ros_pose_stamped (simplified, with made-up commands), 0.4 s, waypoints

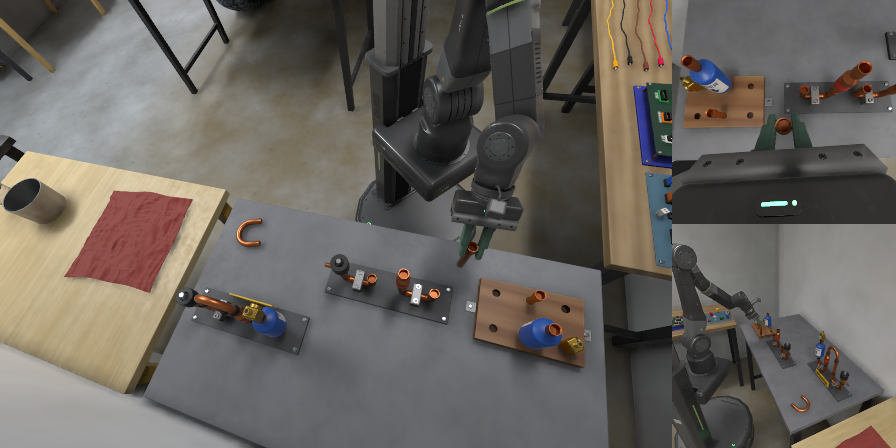R 392 -244 967, 34 -41 -85, -72 -69 4, 21. Base. Camera 487 -522 1592, -44 13 -89, 54 83 -14
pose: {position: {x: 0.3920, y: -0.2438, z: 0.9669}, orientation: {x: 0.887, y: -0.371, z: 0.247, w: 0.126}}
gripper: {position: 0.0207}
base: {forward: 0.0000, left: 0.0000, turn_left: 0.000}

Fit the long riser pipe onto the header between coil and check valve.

pose: {position: {x: 0.3074, y: -0.3603, z: 1.0026}, orientation: {x: 0.868, y: -0.415, z: 0.238, w: 0.133}}
gripper: {position: 0.0001}
base: {forward: 0.0002, left: 0.0000, turn_left: 0.000}
